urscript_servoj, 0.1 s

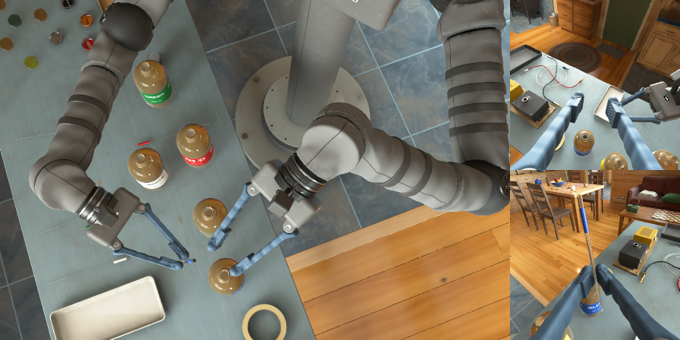R joints 69 7 -38 44 -106 91 -103, 711 57 269, 2 92 -38, 99 3 12, 4. L joints 73 38 -47 114 75 -100 -106, 661 144 412, 84 -23 -50, -26 -97 0, 36. Camera 695 220 1238, -20 -13 -97, -52 85 -1
servoj([1.2085, 0.1252, -0.6640, 0.7653, -1.8446, 1.5920, -1.7972]) # right
rq_move(248) # right
servoj([1.2759, 0.6661, -0.8260, 1.9963, 1.3073, -1.7522, -1.8419]) # left
rq_move(181) # left

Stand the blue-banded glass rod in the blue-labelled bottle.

servoj([1.1475, 0.0537, -0.5725, 0.7791, -1.7618, 1.5175, -1.7396]) # right
rq_move(246) # right
servoj([1.2754, 0.6658, -0.8257, 1.9962, 1.3058, -1.7505, -1.8429]) # left
